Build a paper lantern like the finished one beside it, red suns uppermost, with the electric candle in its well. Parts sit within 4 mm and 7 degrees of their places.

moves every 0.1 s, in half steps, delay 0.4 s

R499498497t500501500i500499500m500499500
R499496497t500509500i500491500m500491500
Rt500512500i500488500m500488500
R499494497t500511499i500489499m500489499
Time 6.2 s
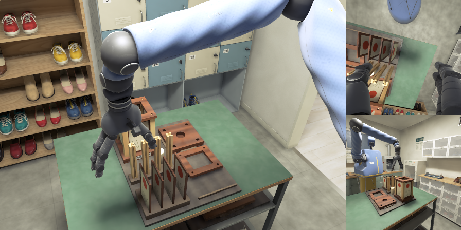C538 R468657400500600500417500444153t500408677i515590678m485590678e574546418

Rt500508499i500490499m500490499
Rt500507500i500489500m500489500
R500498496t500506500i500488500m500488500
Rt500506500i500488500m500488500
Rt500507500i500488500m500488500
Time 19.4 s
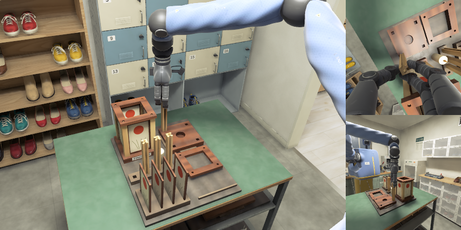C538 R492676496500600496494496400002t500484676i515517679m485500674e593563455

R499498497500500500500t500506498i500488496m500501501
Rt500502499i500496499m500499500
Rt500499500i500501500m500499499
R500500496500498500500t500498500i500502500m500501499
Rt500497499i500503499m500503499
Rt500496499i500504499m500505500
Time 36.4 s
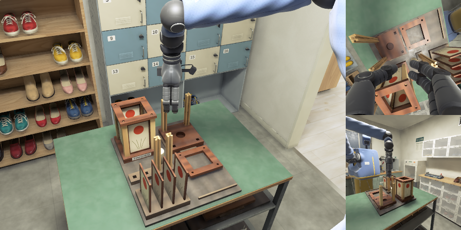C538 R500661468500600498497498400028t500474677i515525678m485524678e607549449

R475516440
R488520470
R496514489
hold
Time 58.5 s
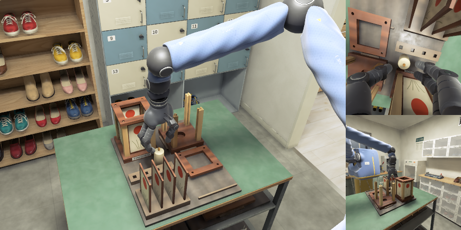C538 R490691452500600501417500444056t500460677i515539678m485538678e594569458

R500526496t500505500i500495500m500495500
R499522497t500506500m500494500
R499516497t500506500i500495500
R499508497t500506500i500494500m500494500
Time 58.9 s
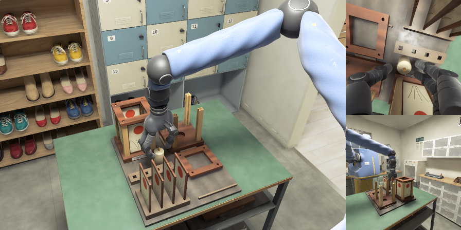C538 R490699452500600501417500444056t500460677i515539678m485538678e593574460

Rt500506500i500494500m500494500
Rt500506500i500494500m500494500
Rt500506500i500494500m500494500
Rt500506500i500494500m500494500
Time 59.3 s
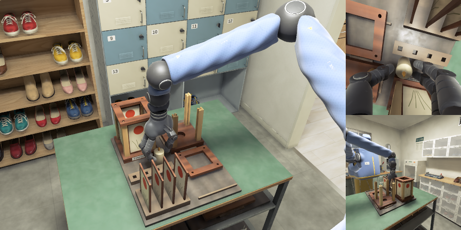C538 R490704452500600501417500444045t500466677i515534678m485533678e592577461

Rt500502499i500499499m500499499
Rt500506497i500496498m500496498
Rt500510496i500493497m500492497
Rt500513495i500490497m500490497
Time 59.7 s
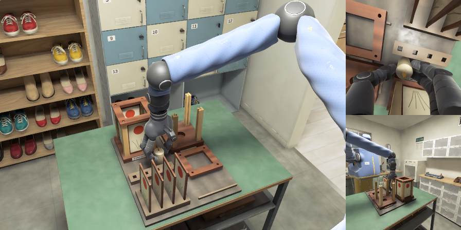C538 R490704452500600501417500444032t500472678i515527679m485527679e592578461

Rt500512496
hold
hold
R502476496e498488495
R502450496e502474490
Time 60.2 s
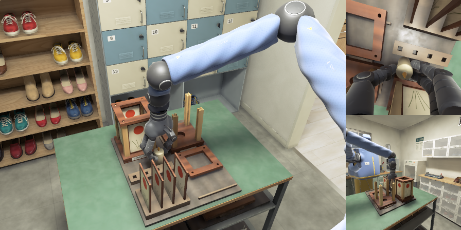C538 R490704452500600501417500444031t500473676i515527678m485526678e592578461

R499418497e505460485
R499398497499502497500e505450480
R500384500499504497500e506440474
R503382504502506496500e501438470
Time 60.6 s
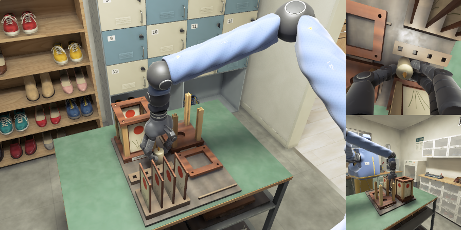C538 R490702452500600501417500444031t500474676i515527678m485526678e592576461

R507384512502506496500e501442470
R514392522503506495500e502444468
R522406537503506495500e502426454
R528422549502506496500e500412443
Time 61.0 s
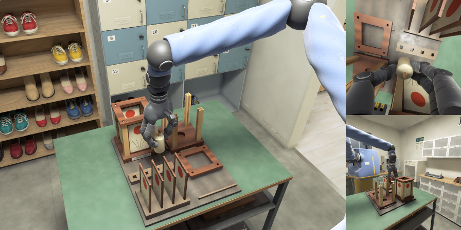C538 R490682452500600500416500445031t500474676i515527678m485526678e596564456

R538438560502506496500e505436456
R544456571503506495500e507474481
R546480577502506496500e505498498
R544500576502506496500
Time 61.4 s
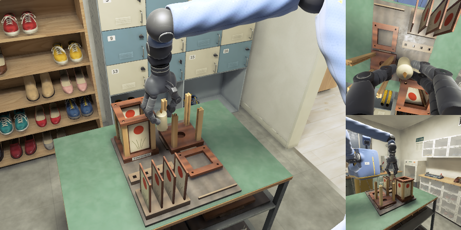C538 R494659457503600502414504449031t500474676i515527678m485526678e599549448

R540520565504504495500
R533540553504504495500
R522566537504506497500
R516588527504506497500
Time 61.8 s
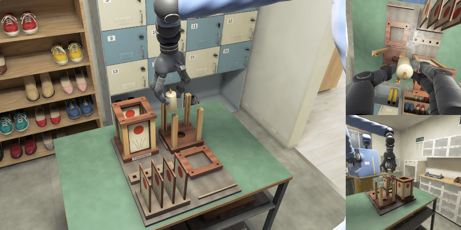C538 R502650472505600502412506453031t500474676i515527678m485526678e604540442

R510604516504506497500
R506614505504506497500
R501610498504504497500
R500598496
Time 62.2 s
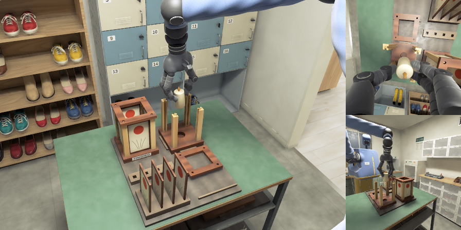C538 R509659485508600503410509456031t500474676i515527678m485526678e605545447

R500572496
R501546498e482532514
R499522497
hold
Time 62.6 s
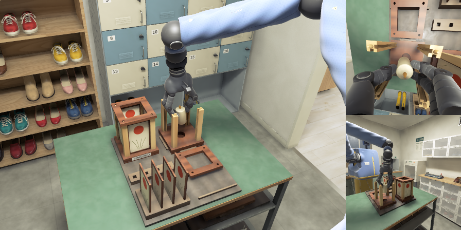C538 R511683488511599505409512460031t500474676i515527678m485526678e602559455

hold
hold
R501502498499500502500
R502510496500500504500
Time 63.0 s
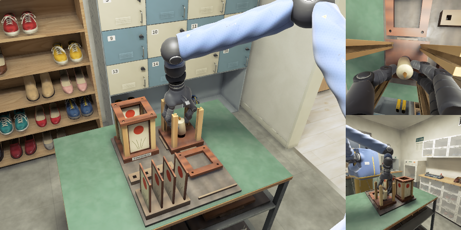C538 R511695488511599505409512460031t500474676i515527678m485526678e601565458

R502512496
R499508497
hold
R498498495
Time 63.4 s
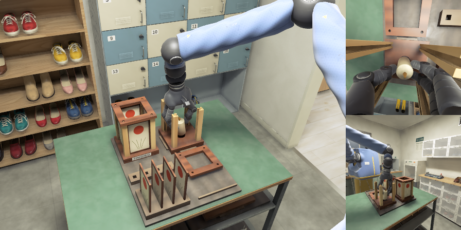C538 R511695488510599505409511460031t500474676i515527678m485526678e601566458

R498496495
R497498496
R495500496
hold
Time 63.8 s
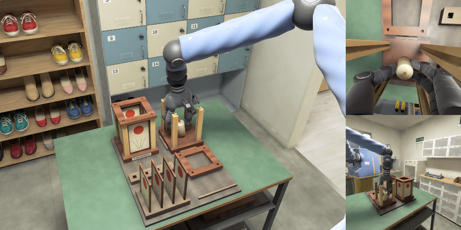C538 R511698488509599505409510460031t500474676i515527678m485526678e602567459

R502504496497500505500
R507508499495500511500e536538521
R512512503493500514500e557554529
R512512503494500517500e559550525
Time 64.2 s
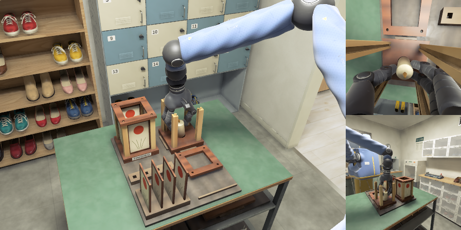C538 R510698488509599505409510460031t500474676i515527678m485526678e602567459

R508508502497500512500
R504506497
R500504496
R500504496
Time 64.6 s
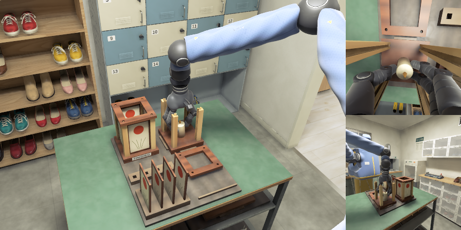C538 R512700488503600502408503460030t500474676i515527678m485526678e610573462

hold
hold
hold
hold
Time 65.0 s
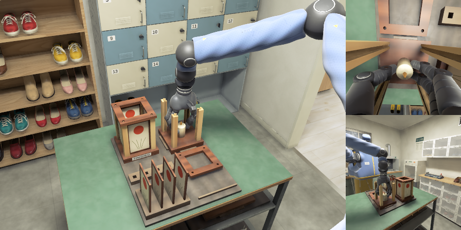C538 R512702489498600500408498460030t500474676i515527678m485526678e615576464

Rt500505499i500495499m500495499
Rt500501500i500499500m500499500
Rt500499500i500502500m500502500
R499498497t500498500i500503500m500503500
Rt500496500i500504500m500504500
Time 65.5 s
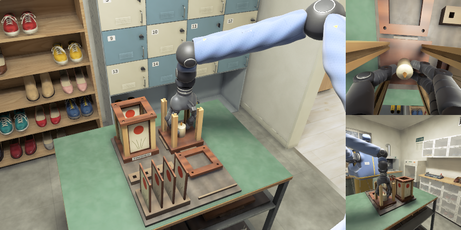C538 R513702489497600500408498460030t500474676i515527678m485526678e616577464

Rt500492500i500507500m500508500
Rm500506500
Rt500495500
R499494497
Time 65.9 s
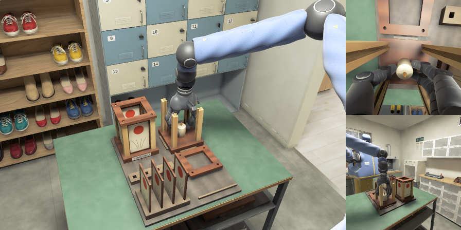C538 R513702489497600500408498460035t500472677i515529678m485528678e616577464

R499478497
R499458497t500504500i500496500m500495500
R502436496t500512500i500488500m500488500
R500420496t500512500i500488500m500488500e498464486
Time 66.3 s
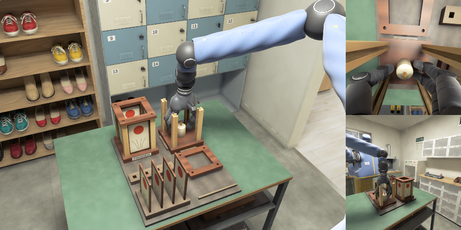C538 R513702489497600500408498460049t500464677i515535678m485535678e616577464

R500406496t500512500i500488500m500487500e496454480
R498394495498500499500t500502499i500498499m500498499e497452479
R499396488t500506498i500495498m500495498e499456478
R499404478t500501500i500499500m500499500e499458478
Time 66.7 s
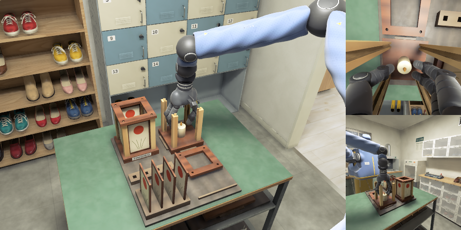C538 R513694489497600501408498460041t500468677i515532678m485530678e617573463

R499418464499500502500t500505499i500496499m500495499e500466482
R495432454t500507498i500494499m500493499e503470484
R498450439t500501501i500499501m500498501
R495466427498500499500t500499501i500501501m500501501
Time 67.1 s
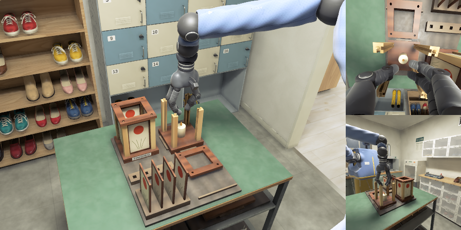C538 R513673488497600500408497460022t500477676i515522677m485521677e620562458

R494482413497500501500t500503499i500497499m500498499
R493496402t500499500i500499500m500501500e500498500
R495508394497500501500t500499501e497502501
R493516388i500501501e493508506
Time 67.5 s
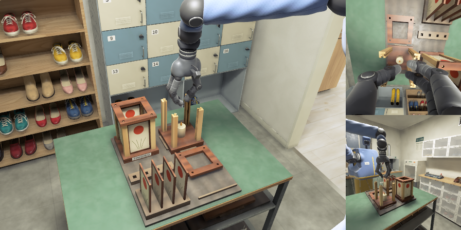C538 R512659478496600500408496460010t500484675i515517677m485515677e623554454

R494524387497500501500e488512507
R492524386496500503500e483510508
R493524384e479512508
R493522388e472512507
